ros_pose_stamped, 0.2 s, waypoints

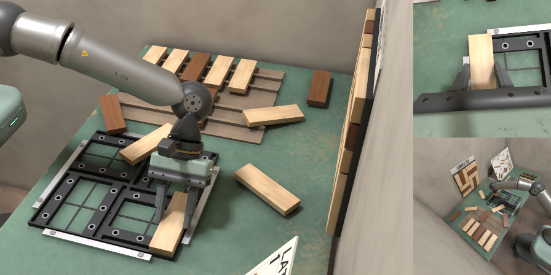R 701 -168 31, 0 -56 -83, -100 0 0, 45. Camera 954 -769 765, -23 74 -64, 96 29 -1
pose: {position: {x: 0.7010, y: -0.1678, z: 0.0314}, orientation: {x: 0.675, y: -0.677, z: 0.208, w: 0.207}}
gripper: {position: 0.0449}

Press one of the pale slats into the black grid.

pose: {position: {x: 0.7011, y: -0.1675, z: 0.0300}, orientation: {x: 0.674, y: -0.677, z: 0.209, w: 0.209}}
gripper: {position: 0.0580}
